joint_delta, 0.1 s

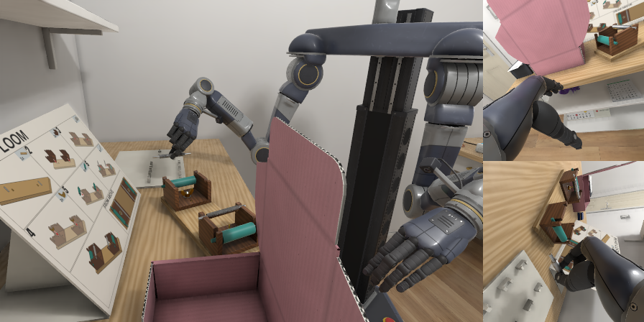R joints 41 28 0 103 47 -101 -98, 490 -372 104, 56 -25 -79, 40 92 -1, 1, tips 15 35 125, 16 58 126, 6 45 64, -10 42 57, -22 41 52. L joints 35 7 -1 113 45 -88 -31, 442 257 48, 18 -31 -93, -95 20 -25, 96, tips 15 12 123, 21 -106 124, 4 -106 125, -13 -107 122, -28 -104 102. Torso joints 520. Base. Camera 926 368 391, -66 -67 -34, -72 69 3

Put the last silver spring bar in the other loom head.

R443500470521489519549499t501510497i500491497m500500500r500500500l501499501 B500500500
